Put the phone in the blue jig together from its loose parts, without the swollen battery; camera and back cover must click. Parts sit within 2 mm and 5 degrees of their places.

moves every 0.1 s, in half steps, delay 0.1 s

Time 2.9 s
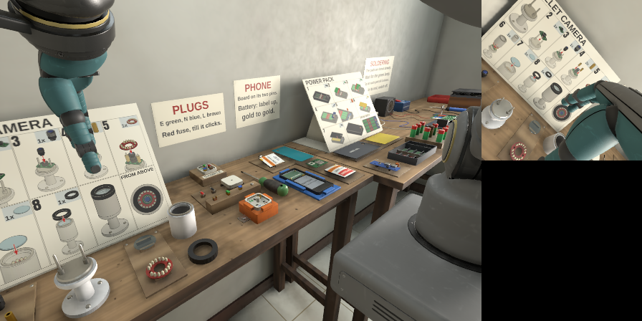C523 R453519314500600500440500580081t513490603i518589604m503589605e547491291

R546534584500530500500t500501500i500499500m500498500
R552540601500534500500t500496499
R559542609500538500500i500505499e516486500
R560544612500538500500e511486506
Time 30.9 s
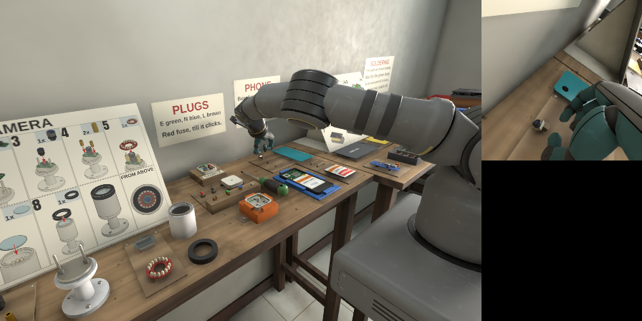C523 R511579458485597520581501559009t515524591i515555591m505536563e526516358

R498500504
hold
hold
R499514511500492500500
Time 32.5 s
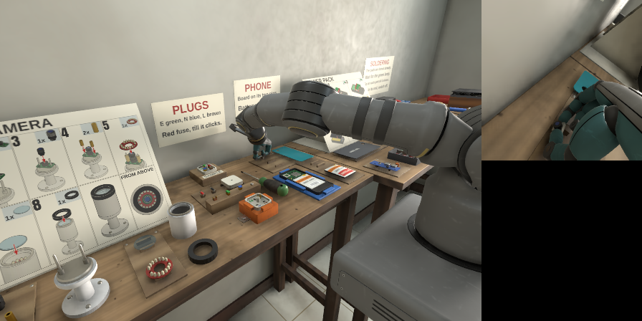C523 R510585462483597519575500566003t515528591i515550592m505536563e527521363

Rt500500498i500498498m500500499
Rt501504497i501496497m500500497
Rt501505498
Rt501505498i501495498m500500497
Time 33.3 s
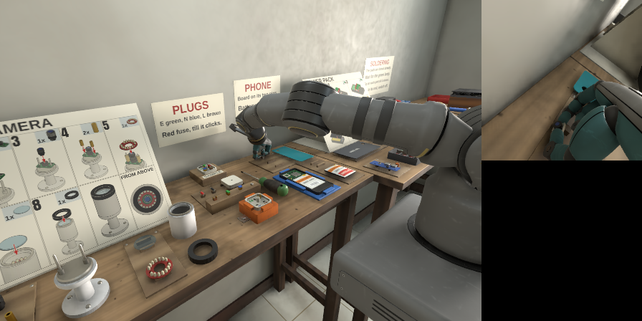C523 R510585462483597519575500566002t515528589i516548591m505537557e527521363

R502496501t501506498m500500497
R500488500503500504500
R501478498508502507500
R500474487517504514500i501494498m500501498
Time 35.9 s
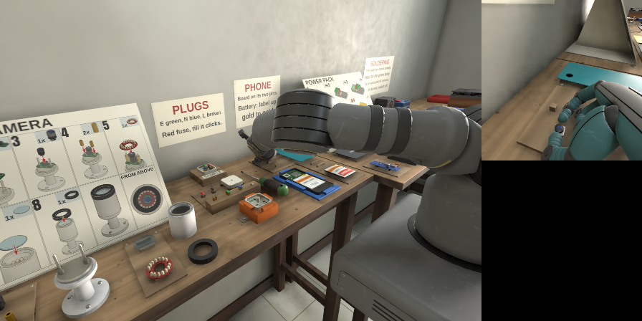C523 R509585454462577552580500559009t515524590i516553592m505538553e519521341

R501476494468500478500i499501499m500500505
R502478488466500475500m500498506
R503482486465500477500m500499506
R501488489475498482500m500500505
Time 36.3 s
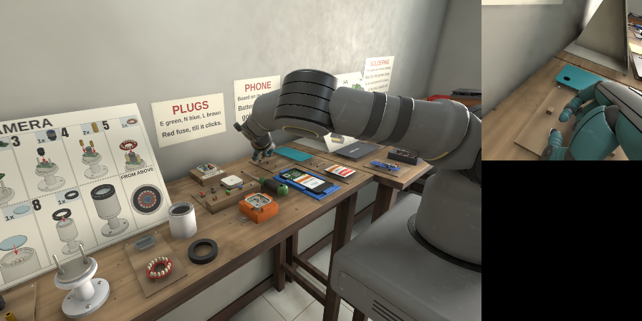C523 R510581452472588538580500559009t515524590i515554591m505537557e521514345

hold
R503500499
hold
hold
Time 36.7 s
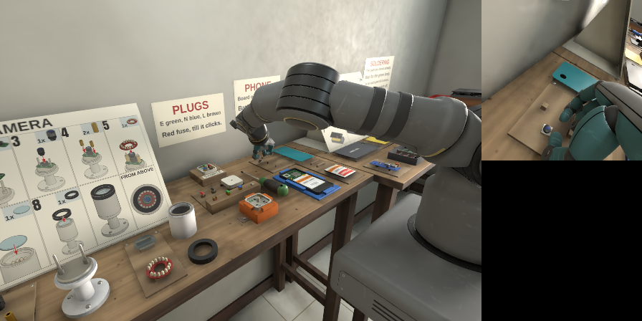C523 R510580450479594528580500560009t515524590i515554591m505537562e522513348

R499510511500494500500
R497520519500486500500
R497528519500482500500
R498526512502484501500
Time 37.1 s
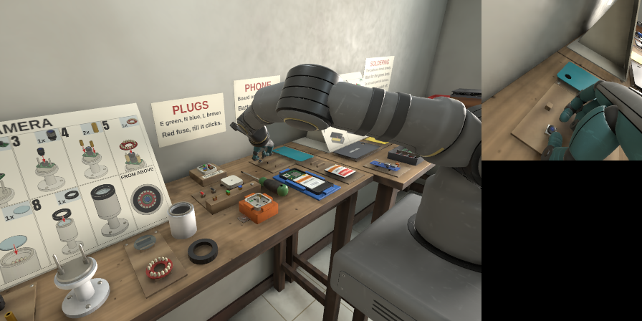C523 R510582452478594526577500564009t515524590i515554591m505537562e522514349

R500516504
hold
hold
Rt500502500i500498500
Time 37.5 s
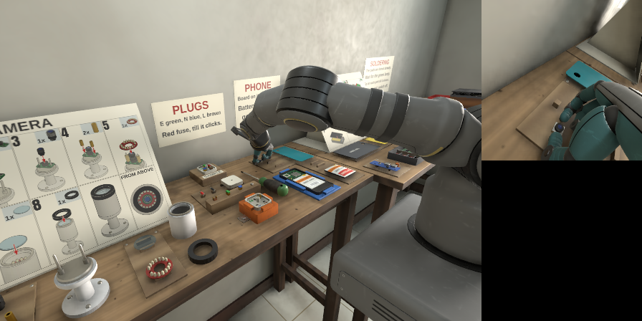C523 R509585453476594526573500568009t515524590i515554591m505537562e523514350

Rt500504501i500496501
Ri500496500
R502500501t500503500i500495500
Rt500502500i501495500
Rt500502500i501495500
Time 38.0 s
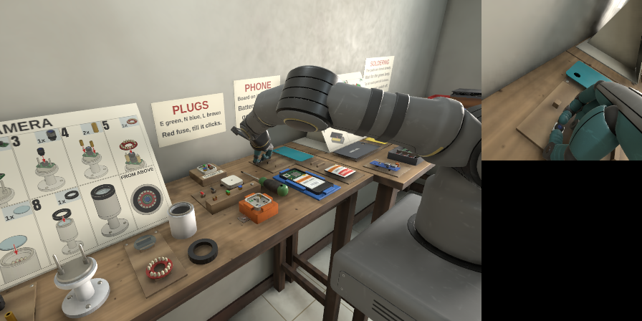C523 R509585453476594526573500568003t515528591i515550592m505537562e523514350

Rt500499499i500499499
Rt500502498i500498498m500500499
Rt501505497i501496497m500500497
Ri501495497
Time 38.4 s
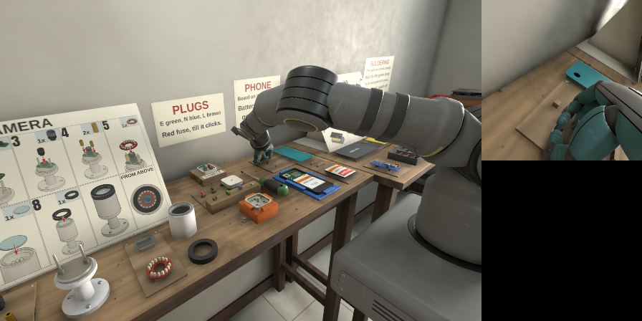C523 R509585453476594526574500568003t515527590i515548592m505537562e523514350

Rt501507497i501494497m500500497
Rm500500497
hold
Rm500500497
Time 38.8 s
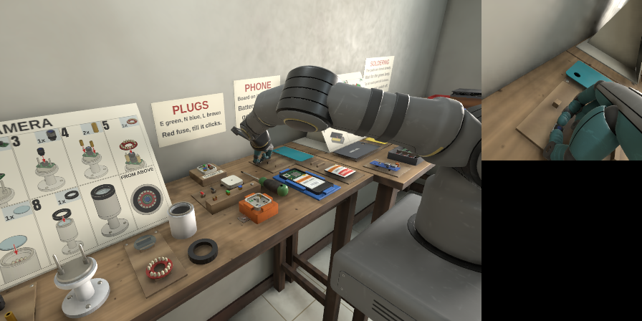C523 R509585453476594526573500568002t515528590i515548591m505537558e523514350

hold
hold
R503484499m500500498
R506468494
R517456473497502501500
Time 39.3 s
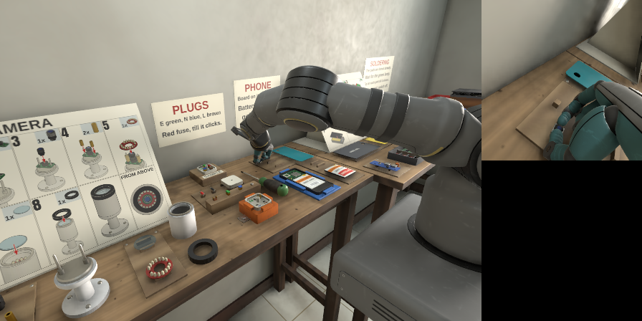C523 R509585453476594526574500568002t515528590i515548592m505537555e523514350

R528460447498508499500
R545472420498512499500
R555488402501516498500
R559498395498516499500
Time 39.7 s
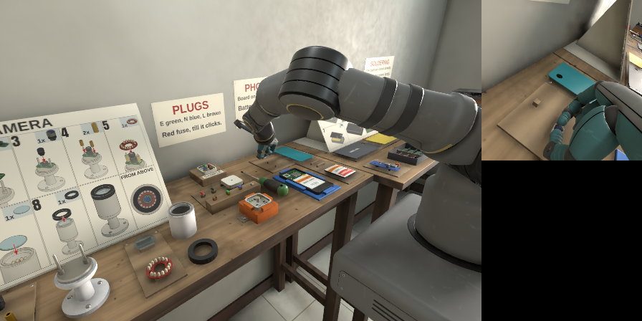C523 R514578445477594526576500565002t515528590i515548592m505537553e523507342

R558504397498516499500
R551506409498514499500
R543510423499512497500e511486438
R531514446499508497500
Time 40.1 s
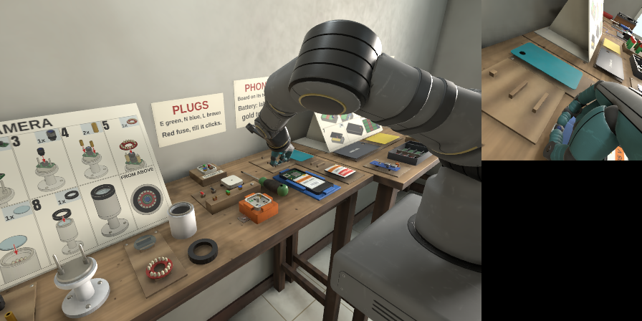C523 R524578427479594528581501558002t515528590i515548592m505537553e524502326

R521520466
R511516483
hold
hold
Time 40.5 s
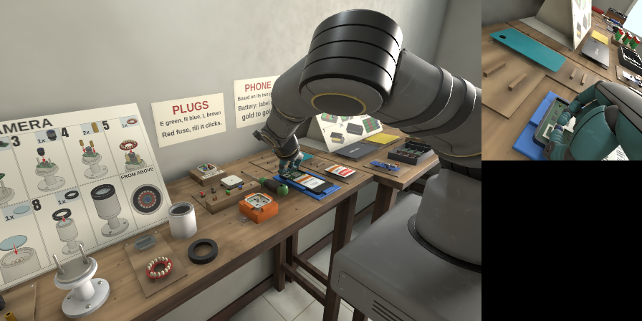C523 R528581419481594529583500555002t515528590i515548592m505537553e525501321

hold
R501506507
R501510512502502501500
R501514512
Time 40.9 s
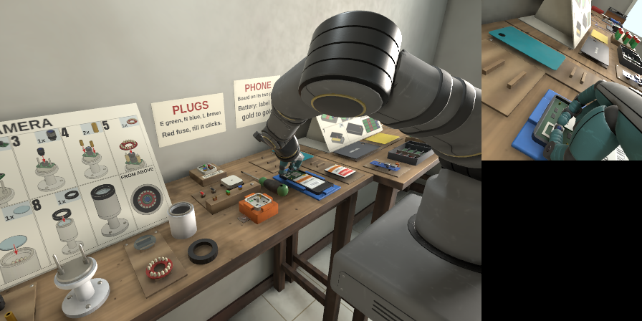C523 R528582420481594529583500555002t515528590i515548592m505537553e525501321

R501512507
R501508503
hold
hold
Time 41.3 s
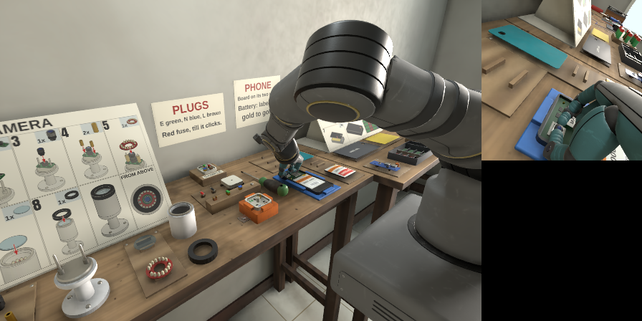C523 R528584421481594530584500555002t515528590i515548592m505537553e524503322

Rt500503499i501497499
Rt499500500i500499500
Rt500499500i500501500
R501502503t500498500i500502500
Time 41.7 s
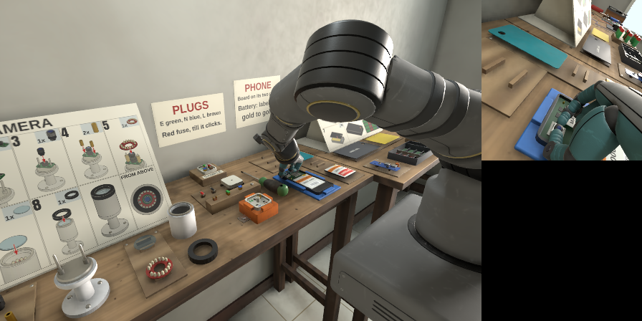C523 R528584421481594530584500555002t515528590i516548592m505537553e524503322

Rt500497500i500503500
hold
R500496500499500497500
R500486500499500493500
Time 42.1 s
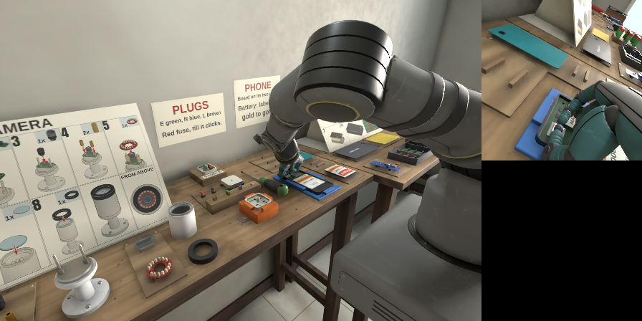C523 R528584421481594529584500555005t515526589i516551592m505537553e524503322

R497476501502500483500t499498501
R496474500504502471500t499501501i499501500m500500503
R495476497506502460500t500502500m500500505
R493478496506504455500t500502500m500500505e486550483
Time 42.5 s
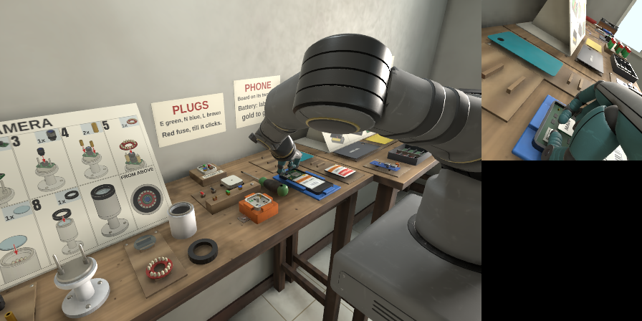C523 R528580420493595531583489554007t514525591i515552592m505537555e523506320

R495478497506502455500m500500505e489538494
R495480497506502455500m500500504e492528502
R495480497506502455500e492526507
R493480496506504455500m500500502e493526510
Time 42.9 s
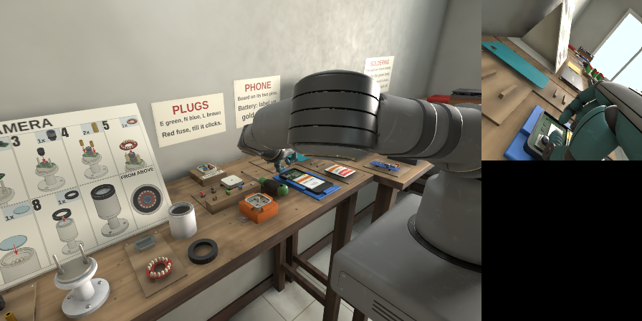C523 R528576420519592534578465552006t515526590i515552592m505537561e521514318

R495484497506502464500e493520512
R498490499502502479500e496512507
hold
hold
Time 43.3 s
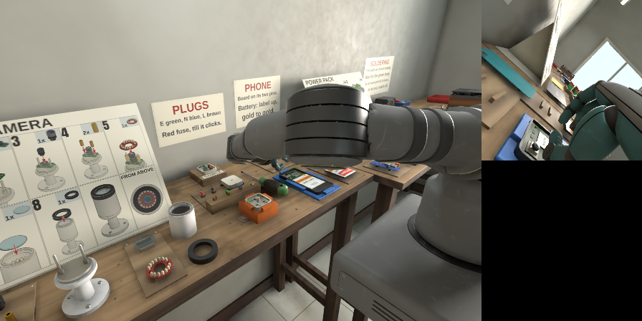C523 R527573419537586536570449550005t515526590i515552592m505536562e519517319

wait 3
Rt503501501i500503501m500500501
Rt520511501i498517507m499502514
Rt535525495i501544505m497522537
Rt536539484i505556493m498566537
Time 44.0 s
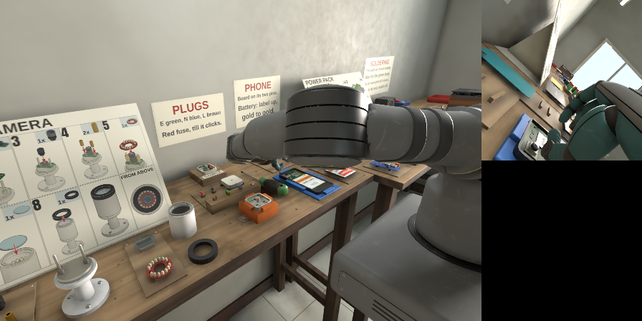C523 R527573419537586536570449550006t521529592i514557595m505536566e519517319

Rt519545474i506547483m499589507
Rt498539474i507526484
Rt492524482i505510492m501531481
Rt496509492i502500501m501505495
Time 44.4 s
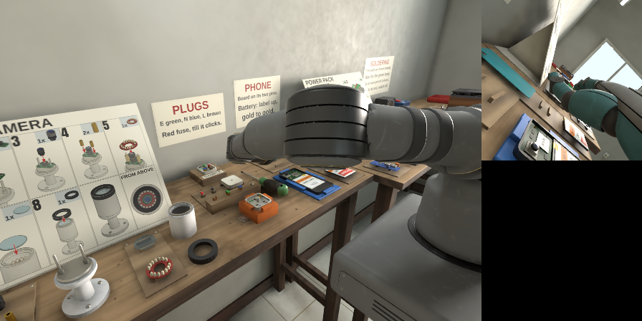C523 R527573419537586536570449550031t556575570i519617585m503620595e519517319

Rt498496503i496481516m500482512
Rt495482511i492454525m500440515
Rt485470511i493433518m501417486
Rt475463503i498441506m502434462
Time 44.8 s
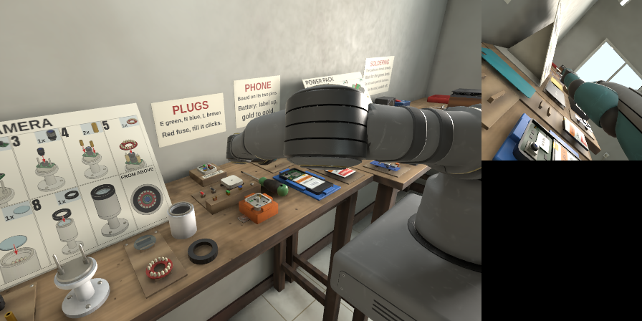C523 R527573419537586536570449550010t549579568i517600599m503602603e519517319

Rt475470495i501465498m502470461
Rt483480496
Rt491490497i500497499m500499493
hold
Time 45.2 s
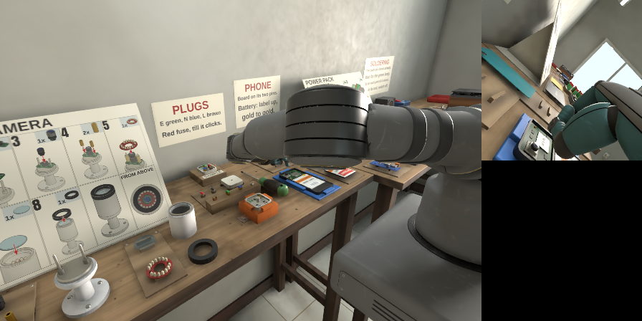C523 R527573419537586536570449550000t523541571i514543605m505537565e519517319

R501506503t498498498
R499518502i500499500e499498511
R499528502e499496515
R500530500e499496515
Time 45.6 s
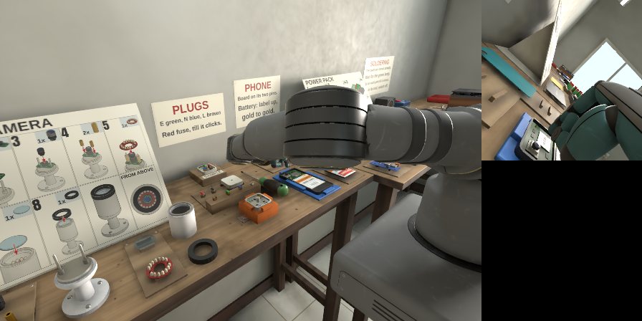C523 R527575419537586536570449550000t518537568i515541605m505536562e519518320

R502524501e499496515
R502518501e499500511
R502512501e500498509
R500510500500500500500e499502506
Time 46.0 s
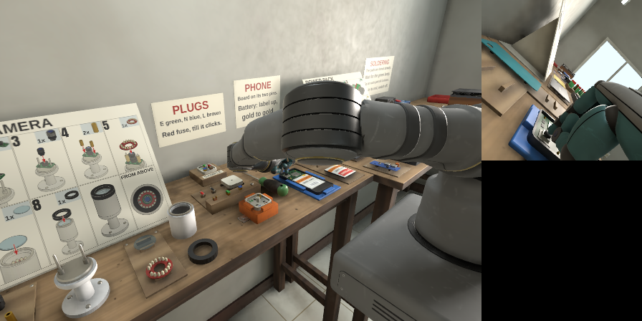C523 R527579419537586536570449550000t518537568i515540605m505536562e519517322

R502512501
R502514501
R502516501
Ri500498499
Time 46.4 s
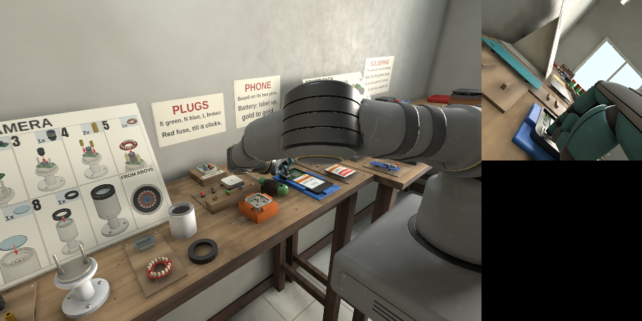C523 R527580419537585536570448549000t518537568i514541605m505536562e519517323

hold
hold
R504492505495500504500i500497499
R505472507491500509500
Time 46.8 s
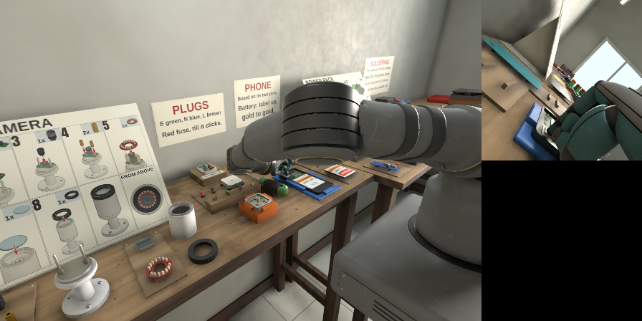C523 R527580419537585537570448549000t518537568i514541605m505536562e519517323

R510450524485500515500
R517438545482500517500
R525452575477500522500
R534476598476500523500
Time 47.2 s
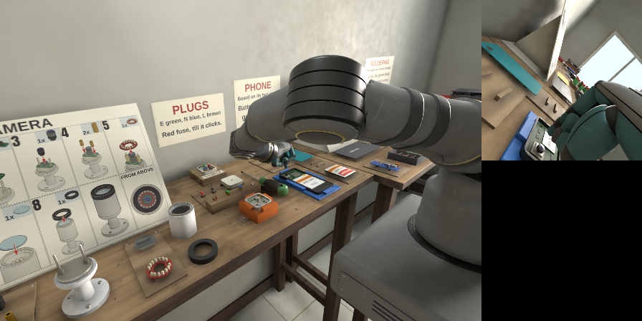C523 R528574422531590530573457553000t518537568i515538604m505536562e521509326

R537498613476500523500e529466620
R538506616478500524500
R537510613478500524500
R536510606478500524500e538514611
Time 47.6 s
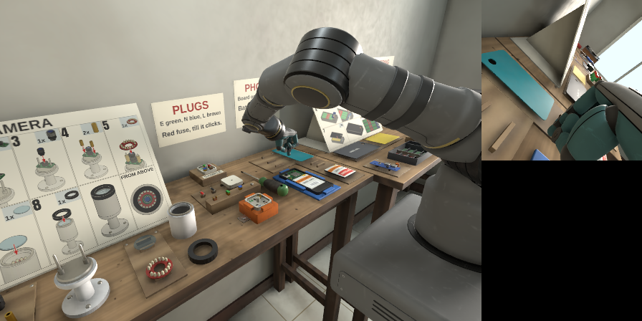C523 R533572440519597516578476557000t518537568i515538604m505536562e525502345

R531508594481500522500e533528595
R527508580483498518500e528538579
R520506563488498514500e527534564
R517506548490498510500e526526553
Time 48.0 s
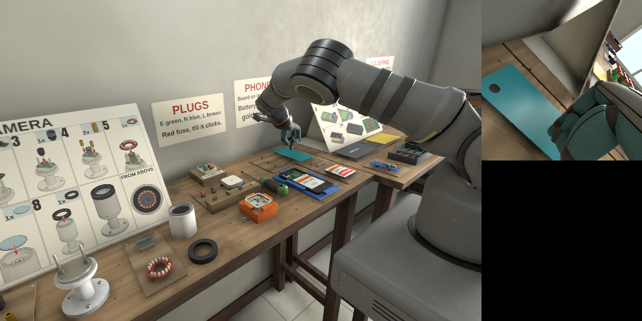C523 R538573456506600504580493559000t518537568i515538604m505536562e532506363

R510502528
R505502512498500504500
R501500503
R500500500
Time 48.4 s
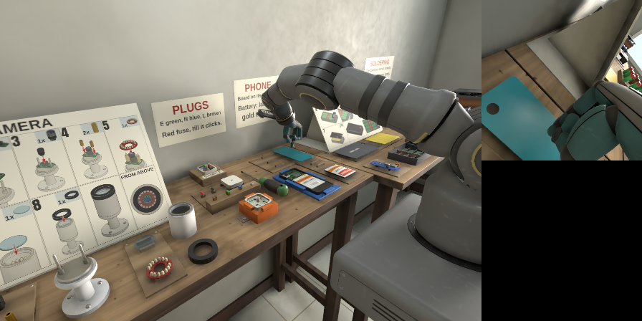C523 R540574463501600499580500560000t518536568i515538604m505536562e535509370

hold
Ri500502501
Rt499501506i499509502m500500503
Rt498493524i498525504m499504519
Rt496473535i500535503m498524537
Rt496457528i502538500m499544537
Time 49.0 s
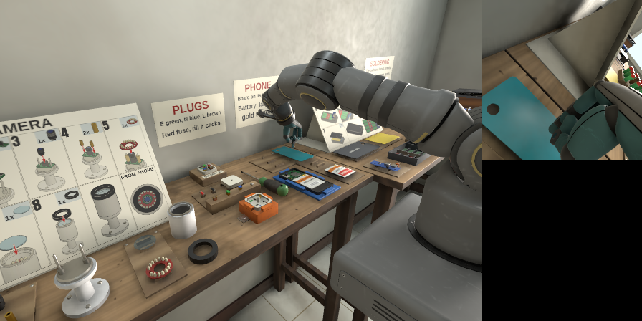C523 R540574463501600499580500560000t517537576i514546606m504536569e535509370

Rt497461513i503530497m499544522
Rt499475501i502519496m500529507
Ri502509497m500516500
Rt500496499
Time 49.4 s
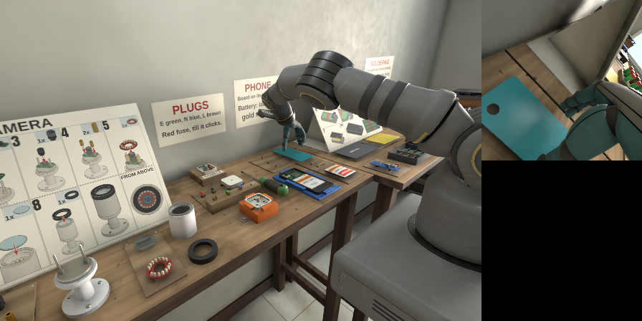C523 R540574463501600499580500560077t513494604i516585605m503582606e535509370

hold
hold
hold
R501520510t500501500i500499501m500499500
R499538518
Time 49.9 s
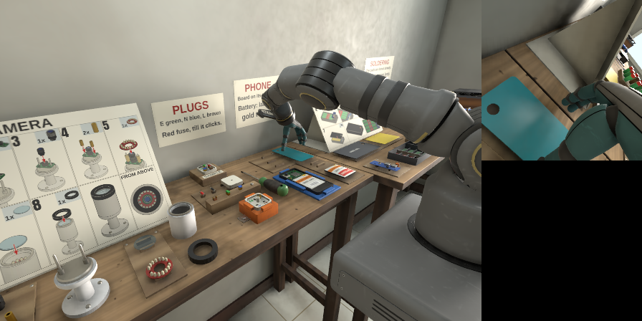C523 R540574463501600499580500560081t513490603i517589604m503589605e535509370

R499550520502500501500
R500542513
R500526504
hold
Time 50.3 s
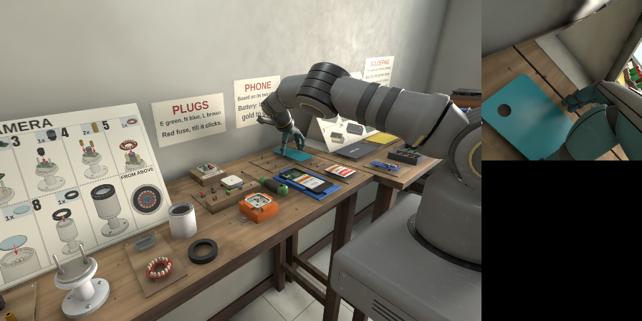C523 R540581465501600500580500560081t513491603i517588605m504589605e536515373

hold
Rt500507501i500497501m500497500
Rt500509501i500492501m500491500
Rt500508501i500490500m500489500
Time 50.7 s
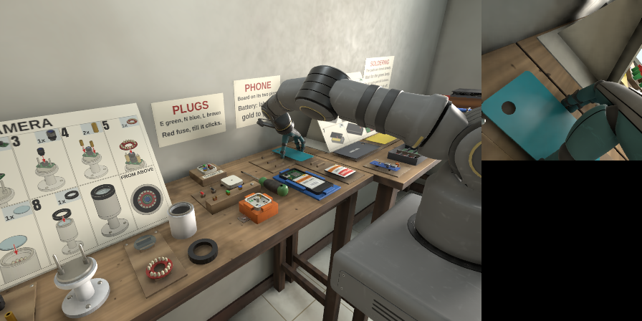C523 R540583465500600500580499560081t513492604i517587605m504588605e536516373

Rt499506500i500497499m500495500
Rt500504501i500502500m500499500
Rt500508501i500499501m500498500
Rt501511501i500493502m500496500
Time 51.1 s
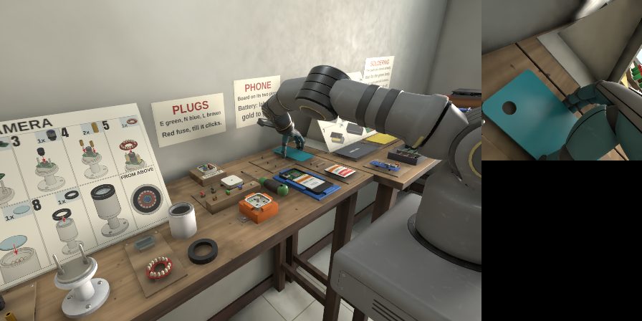C523 R540583466500600500580499560072t513499604i517583605m504583605e536516373

Ri500492502
Rt501511500i500492501m500494500
hold
hold
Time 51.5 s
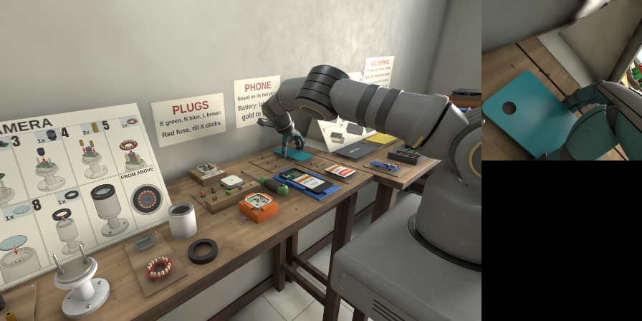C523 R540582465500600500580500560070t513500605i518582606m504583605e536515373

Rt501510501
hold
hold
R500486500
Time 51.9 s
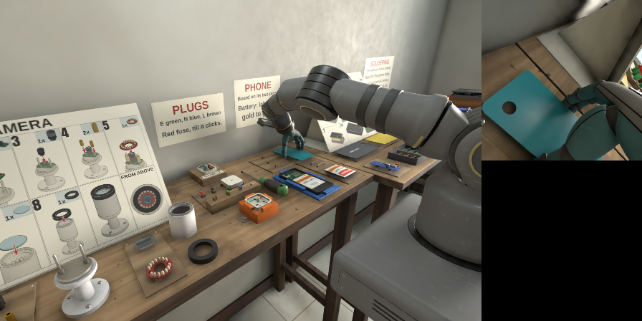C523 R540582466500600500580500560069t513501605i518582605m504583605e536515373

R500470496
R500448484
R500440466498500499500
R501448435496500498500
